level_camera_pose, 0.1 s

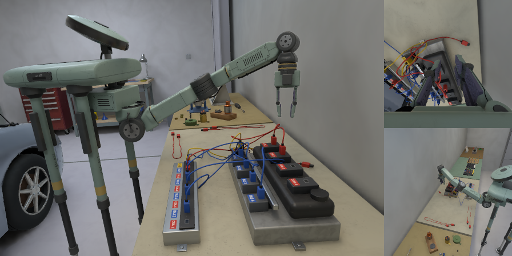R 329 235 901, -5 99 -13, 95 1 -32, 31. Base. Camera 447, -2 29 96, 100 8 0
R582559475495599487595501468031 B500500500

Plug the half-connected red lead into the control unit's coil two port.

R586565476497598482599500484031
